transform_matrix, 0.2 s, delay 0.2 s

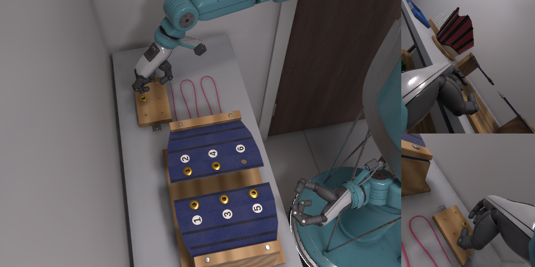R 609 -346 836, 0 0 -100, 96 28 0, 17, tips 17 24 106, 17 70 108, 7 43 74. L 373 37 822, 83 -54 10, -55 -84 0, 15, tips 18 -26 107, 17 -68 107, 6 -43 75. Base. Camera 636 326 1674, -11 -51 -85, -97 25 -3
right matrix: -0.283 0.959 -0.003 0.609 0.959 0.283 0.003 -0.346 0.004 -0.001 -1.000 0.836; gripper: 0.017; thumb: 0.017 0.024 0.106; index: 0.017 0.070 0.108; middle: 0.007 0.043 0.074
left matrix: -0.088 -0.545 0.834 0.373 0.056 -0.838 -0.542 0.037 0.995 -0.001 0.105 0.822; gripper: 0.015; thumb: 0.018 -0.026 0.107; index: 0.017 -0.068 0.107; middle: 0.006 -0.043 0.075
base: 0.000 0.000 0.000

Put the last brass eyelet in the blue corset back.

right matrix: -0.282 0.959 -0.003 0.643 0.959 0.282 0.004 -0.354 0.004 -0.002 -1.000 0.799; index: 0.016 0.070 0.108
left matrix: -0.088 -0.545 0.834 0.373 0.056 -0.838 -0.542 0.037 0.995 -0.001 0.104 0.822; thumb: 0.018 -0.026 0.106; middle: 0.006 -0.044 0.075
